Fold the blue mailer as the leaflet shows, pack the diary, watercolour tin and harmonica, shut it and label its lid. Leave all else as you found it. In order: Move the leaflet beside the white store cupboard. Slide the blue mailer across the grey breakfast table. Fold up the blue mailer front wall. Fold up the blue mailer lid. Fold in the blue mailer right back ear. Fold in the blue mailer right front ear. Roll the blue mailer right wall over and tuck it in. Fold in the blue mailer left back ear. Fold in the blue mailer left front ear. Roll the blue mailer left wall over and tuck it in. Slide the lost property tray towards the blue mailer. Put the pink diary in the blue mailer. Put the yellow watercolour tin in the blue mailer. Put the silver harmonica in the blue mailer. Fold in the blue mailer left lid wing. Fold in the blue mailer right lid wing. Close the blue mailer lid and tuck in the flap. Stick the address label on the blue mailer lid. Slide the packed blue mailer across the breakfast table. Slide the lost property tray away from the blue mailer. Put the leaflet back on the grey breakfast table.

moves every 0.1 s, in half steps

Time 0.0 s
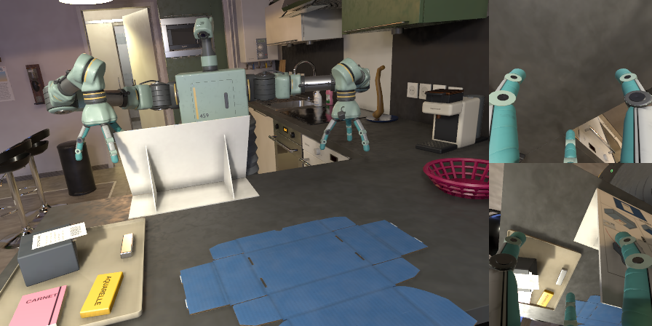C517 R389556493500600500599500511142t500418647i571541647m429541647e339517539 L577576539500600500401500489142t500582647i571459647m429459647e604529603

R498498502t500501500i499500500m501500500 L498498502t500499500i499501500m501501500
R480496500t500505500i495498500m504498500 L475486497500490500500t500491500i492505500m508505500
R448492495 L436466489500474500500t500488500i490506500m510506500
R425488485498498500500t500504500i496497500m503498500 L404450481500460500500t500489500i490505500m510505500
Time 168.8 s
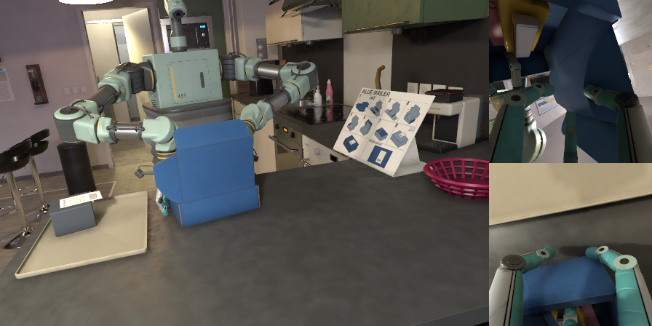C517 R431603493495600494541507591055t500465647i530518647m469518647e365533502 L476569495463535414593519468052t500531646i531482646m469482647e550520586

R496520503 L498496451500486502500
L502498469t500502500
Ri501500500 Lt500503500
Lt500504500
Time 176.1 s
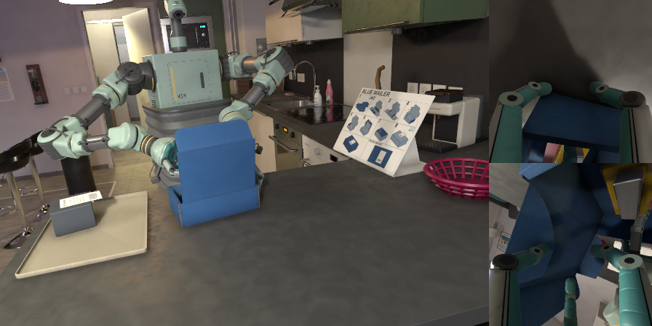C517 R457568484588536469540480590079t500450646i540523647m460523647e338550520 L488603518508600499595492469067t500544647i537477646m469480646e523505561

R437500531496478501500t500463495i523513500m477513500 L508518507t500504499i506498500m471483500
R439502521498480500500t500465494i521512500m479512500 L504512507i501500500m470484499
R449502509498484500500t500474493 L503500505m470485499
R457504501498488502500t500496501 L501490504m470486499
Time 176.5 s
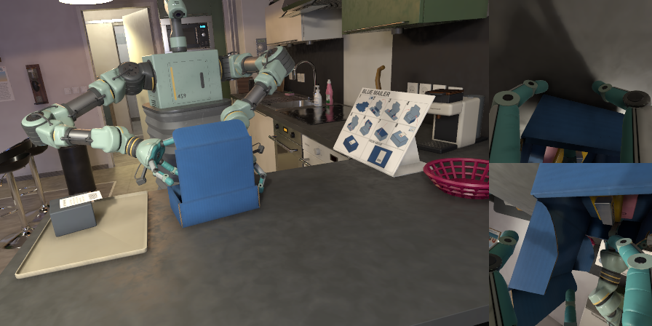C517 R446569488591536479529482594142t500409640i563536647m437536647e328537522 L489603519508600500595492469083t500546646i541476646m453471646e524505561

R463502498498490502500t500511505e481428490 L503480504
R465502499t500516506e484440493 L503470505m489495499
R467498501498494500500e486464501 L506458509m500501500
R472500502e488492509 L506456511m511506501
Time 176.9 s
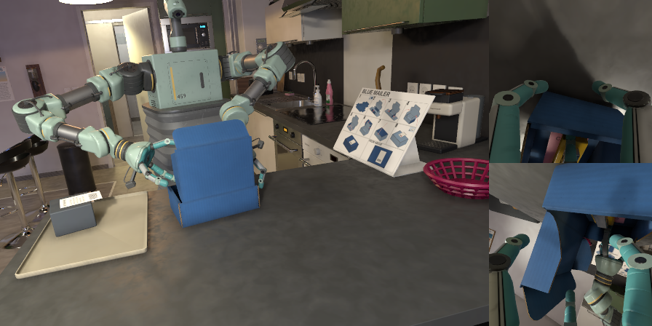C517 R440570486591537482526483595133t500424646i564537647m436537647e324527521 L490598519509600501595491469093t500546646i541476646m439465646e524501562

R476498501500494500500e488508513 L508454509m519511501
R474496501500494500500e484514520 L509450506m518510501
R464496514e474512530 L511428506m512506500
R452494524498494502500 L518408508500500502500m506503500
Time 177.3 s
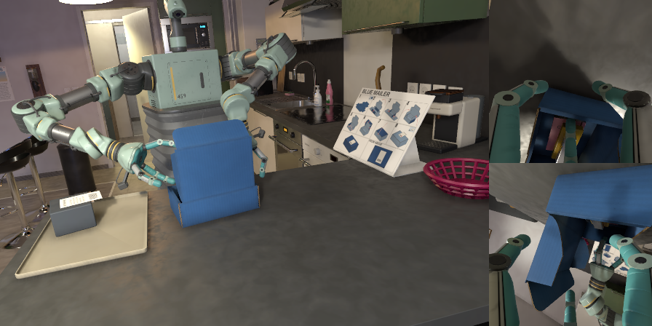C517 R434570487592537485523483596132t500425646i564537647m436537647e320528525 L491588520510600501595491469078t500546646i541476646m458476647e526494564

R458482531497482517500 L545416521496494509500
R471466527499466535500 L576446531493486518500
R484452522498454549500 L591488506490476529500
R490448519497454556500 L586518462490468539500
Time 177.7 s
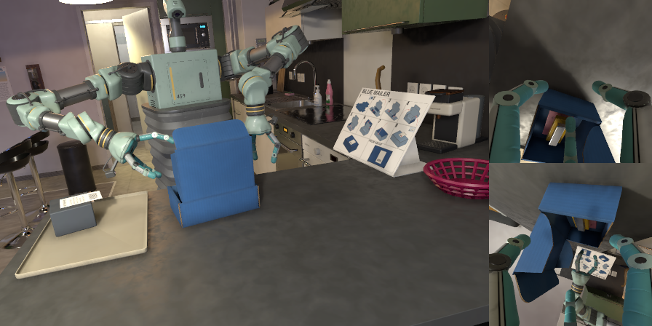C517 R428565492583555502506487599132t500425646i564537647m436537647e318521526 L503579522498600497598502478077t500546646i541476646m459477647e539488575

R490432520495458554500 L571538420489464545500
R490416522492468549500 L559546402489464545500e515604501
R498396521487476544500 L529552404489470537500
R514384518484480540500 L497558417491478526500
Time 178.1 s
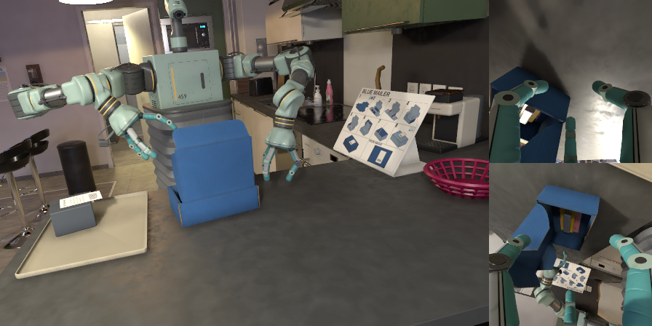C517 R427551495562578512489493599132t500425646i564537647m436537647e325516518 L512588504473596488596527498077t500546646i541476646m459477647e544505577

R534376507481482539500 L465554442493488516500
R551378498483484538500 L454544467
R569396488483484536500 L455528489
R582416481485484538500 L464516501
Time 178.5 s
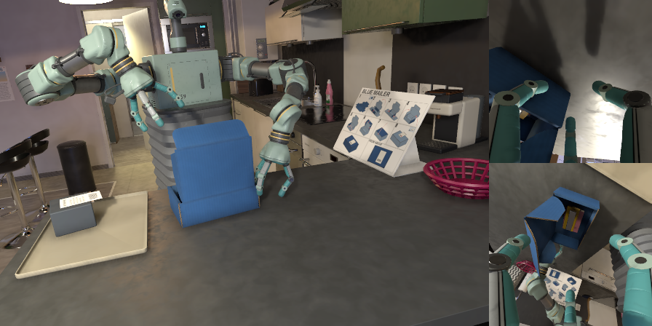C517 R435531493542591509480500598132t500425646i564537647m436537647e344504505 L504596498469594485595531501077t500546646i541476646m459477647e538515572

R598452471485482538500 L475506509
R613480464487482537500
R622502458487482537500
R624510456487482537500 Lm501500500
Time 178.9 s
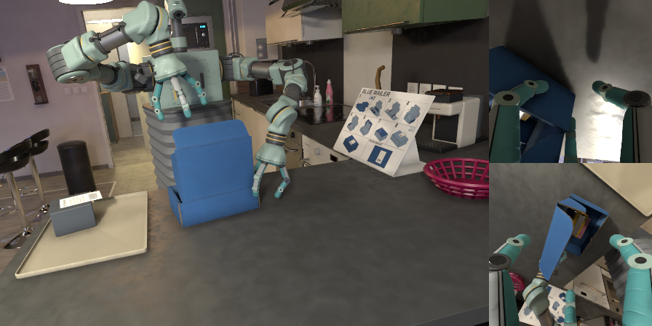C517 R455528485518598505469501595132t500425646i564537647m436537647e374490498 L502597498469594485595531501077t500546646i541476646m459477647e537515571

R621516454487482535500
R617524455488484531500
R606542451492490520500
R590558453
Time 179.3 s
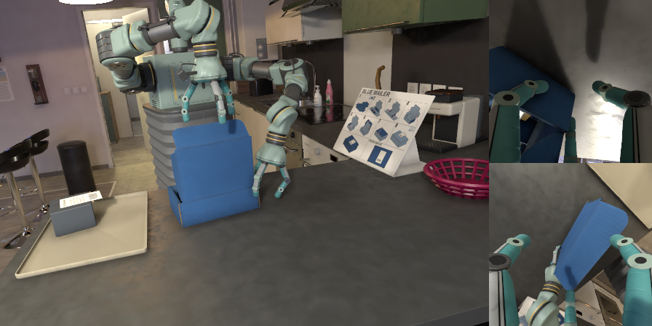C517 R475533476500600501461499592132t500425646i564537647m436537647e406483502 L502597499469594485595531501077t500546646i541476646m459477647e538515571

R558552463
hold
R501508496498500498500
R495500503
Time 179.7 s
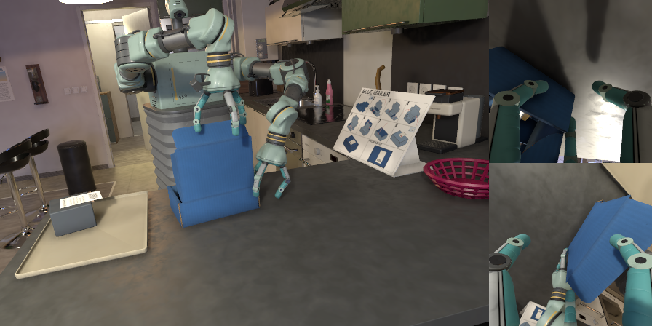C517 R480539472500600500460500592132t500425646i564537647m436537647e417487505 L502597498469594485595531501077t500546646i541476646m459477647e538515571

hold
hold
hold
R498500502 L500498502
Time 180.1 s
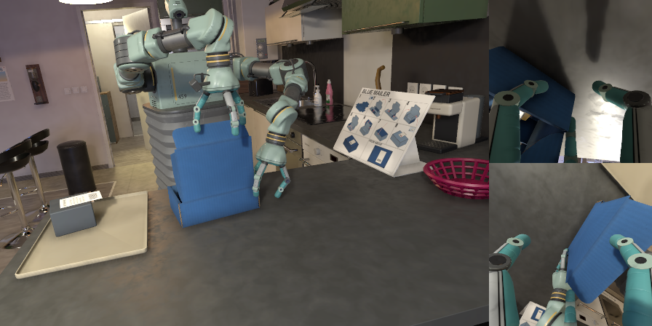C517 R480539472500600500460500592132t500425646i564537647m436537647e417487505 L502597499469594485595531501077t500546646i541476646m459477647e538515571

L500498502
hold
L498498502
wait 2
R488514521
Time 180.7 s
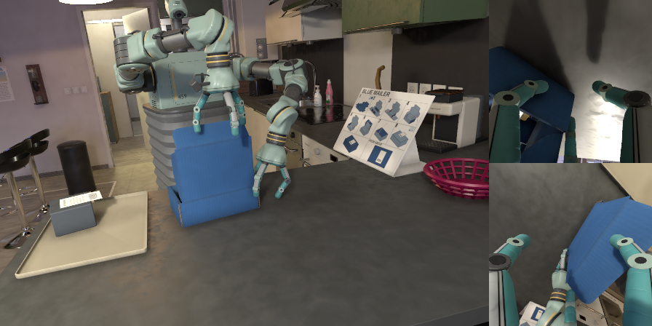C517 R480539472500600500460500592132t500425646i564537647m436537647e417487504 L503597498469594485595531501077t500546646i541476646m460477647e537515571

R480530539502498502500
R472540553509498504500
R473538555518500508500
R476534550527500513500m500501500
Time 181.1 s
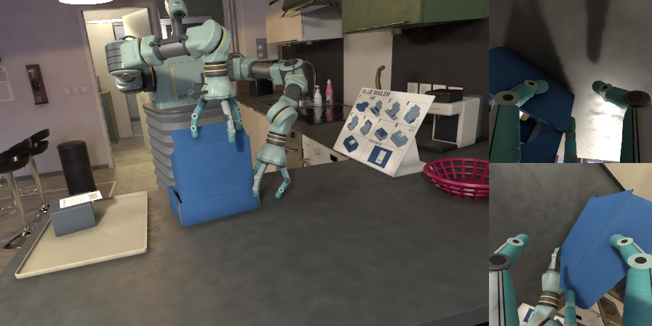C517 R477545480498600504460495591133t500425646i564537647m435537647e411491502 L502597498469594485595531501077t500546646i541476646m460477647e537515571

R479536547534500515500
R482536543538500517500
R482538543540500516500
R481538545536500517500
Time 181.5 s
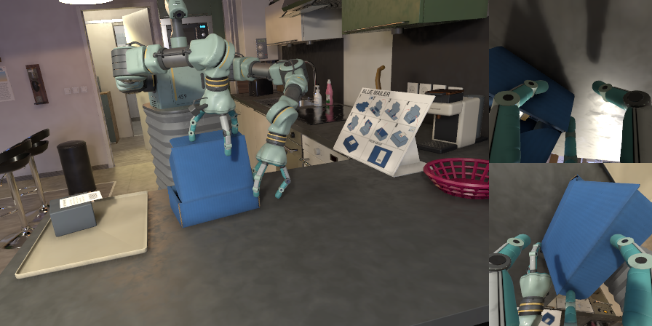C517 R473551488488596526462471588133t500425646i565537647m435538647e415495502 L503597498469594485595531501077t500546646i541476646m460477647e537515571

R478540550534500515500
R476540552529500512500
R475540554522500510500m500499500
R473536559
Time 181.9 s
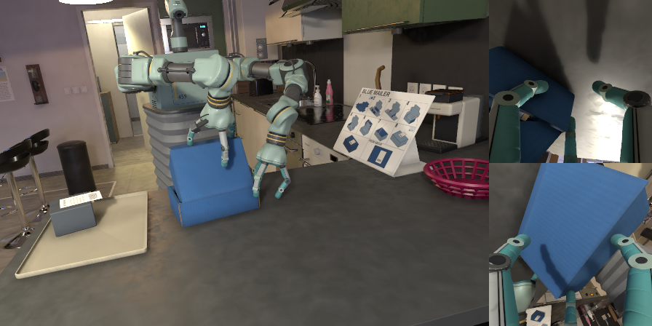C517 R469558497481588544465452580134t500425646i565538647m435538647e417501502 L503597498469594485595531501077t500546646i541476646m460477647e537515571

R470530561498500500500
R470520563480500492500
R470516561467500487500m501499500
R477518548461500481500
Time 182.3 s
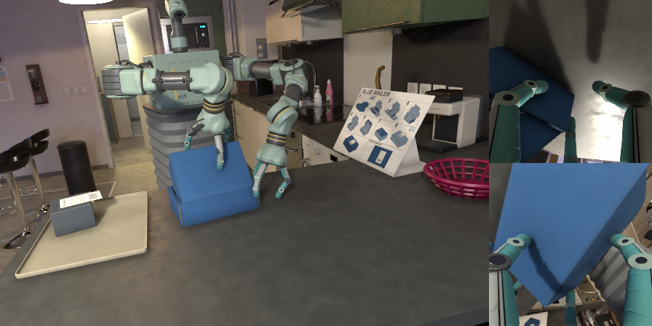C517 R465563507483591537463459584134t500425646i565537647m435538646e405506498 L503597498469594485595531501077t500546646i541476646m460477647e537515571

R485524534461500481500e451532490 Le493506495
R493532516466500485500
R499536506470500486500
R504540497477500488500
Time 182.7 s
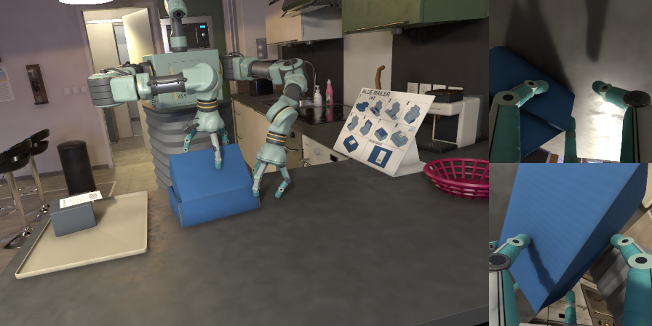C517 R463569510493598516460483590134t500425646i565537647m436537646e397511497 L502597498469594485595531501077t500546646i541476646m460477647e537515571

R505540493480500490500
R506540489484500493500
R506540489487500495500i499499500
R504538491487500495500
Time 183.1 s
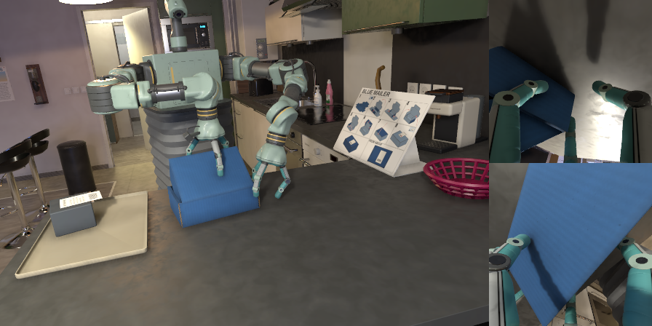C517 R464576508498600505460494591134t500425646i565538646m436538646e396515497 L502597498469594485595531501077t500546646i541476646m460477647e537515571

R502538498484500493500
R497534505
R494530511i499497501m500497501
R492522518507500503500t500502501
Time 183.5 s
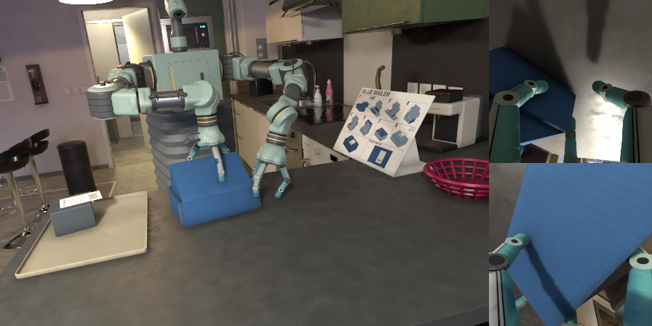C517 R464582508501600498460503591136t500423645i565539646m436539646e394519497 L502597498469594485595531501077t500546646i541476646m459477647e537515571

R490518520516500507500
R490516520525500513500t500505502i499497500
R490514520530500514500t500507503m500498500
R492510518523500512500t500509503i500501500m500501500
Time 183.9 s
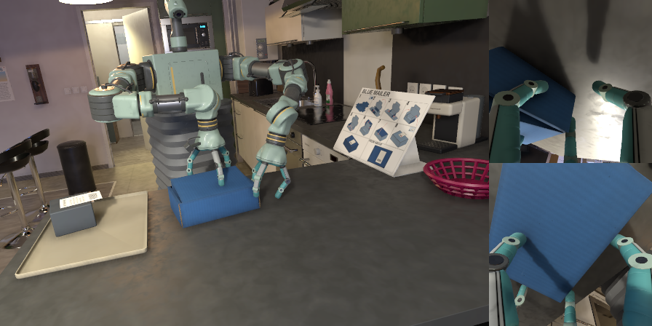C517 R463584510497600507460493591136t500419645i564536647m436536647e395520497 L502597498469594485595531501077t500546646i541476646m460477647e537515571

R493504514516500507500t500511504
Rt500510503
Rt500512503
R495494507
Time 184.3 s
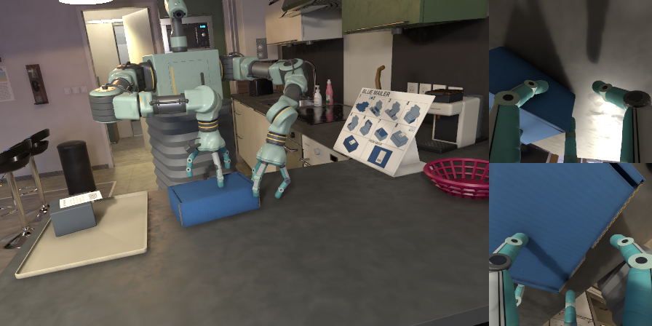C517 R463584511496599511460488591135t500422646i564537647m435537647e395521497 L502597498469594485595531501077t500546646i541476646m460477647e537515571

R495482507t500512503
R497472507t500510502
R499466504t500501500
R498474502t500494498
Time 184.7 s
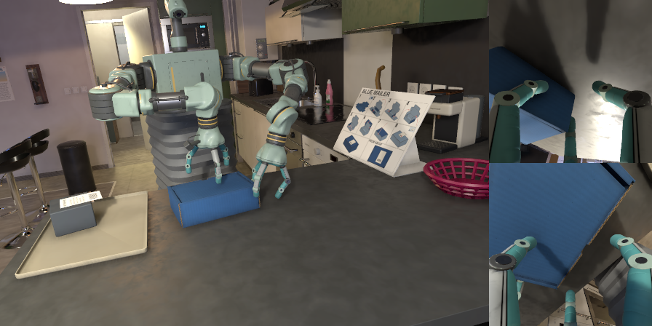C517 R462581512494599513460486591128t500433649i564537647m435537647e396518497 L503597498469594485595531501077t500546646i541476646m460477647e537515571

Rt500492498
hold
hold
hold
hold
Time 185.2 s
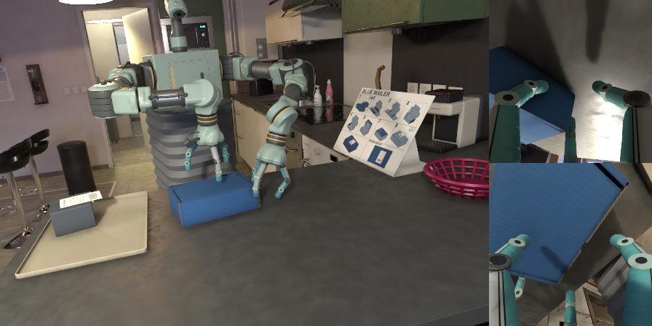C517 R462579512494599514460485591133t500426647i564537647m435537647e395518497 L503597498469594485595531501077t500546646i541476646m460477647e537515571

R501496504
hold
hold
R498496502
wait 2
Re504486499
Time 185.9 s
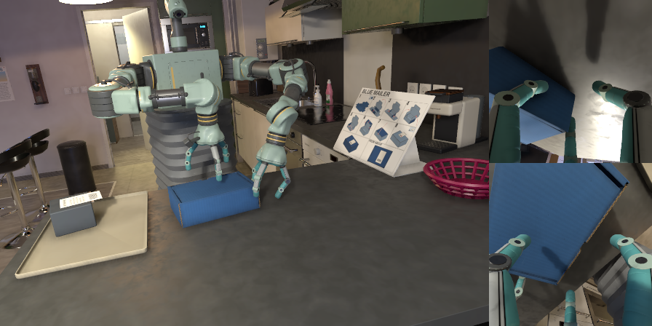C517 R462579512494599514460485590133t500426647i564537647m435537647e396517497 L502597498469594485595531501077t500546646i541476646m460477647e537515571

Re508466498
Re512440498
Re516430501 Le496508499
Re517426503
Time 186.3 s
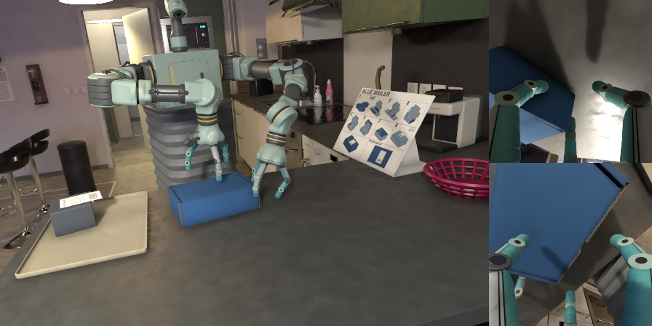C517 R462579512494599514460485590133t500426647i564537647m435537647e397509497 L502597498469594485595531501077t500546646i541476646m460477647e537515571

Re520426506
Re527422511
Re531428514
Re534430517
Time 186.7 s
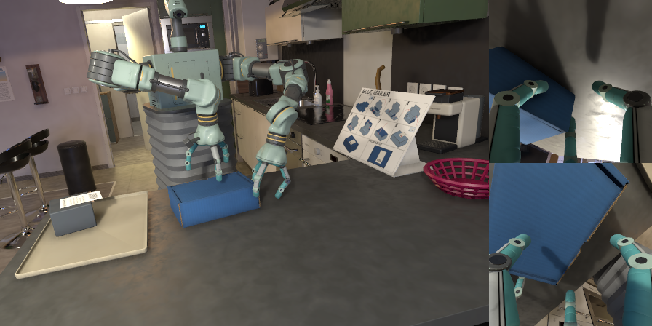C517 R462579512494599514460485590133t500426647i564537647m435537647e400495498 L502597498469594485595531501077t500546646i541476646m460477647e537516571

Re535430521
Re542432526
Re547434531
R501494504t500505500i498498500m502499500e545442531 L501494504t500497500i497502500m503502500
